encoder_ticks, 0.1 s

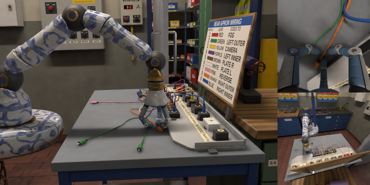R joints -3 46 -10 81 9 54 -19, 606 -32 850, -1 0 -100, 99 17 -1, 25, tips 0 -20 133, 17 10 133, -18 10 133. Torso joints 493. Base. Camera 512 -970 1203, 3 97 -22, 100 -4 -3
2010,2571,1929,2967,2151,2667,1831,25,0,-20,133,17,10,133,-18,10,133,493,0,0,2048

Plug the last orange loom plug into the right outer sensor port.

2012,2569,1929,2974,2152,2664,1829,25,0,-20,133,18,11,133,-20,10,135,493,0,0,2048
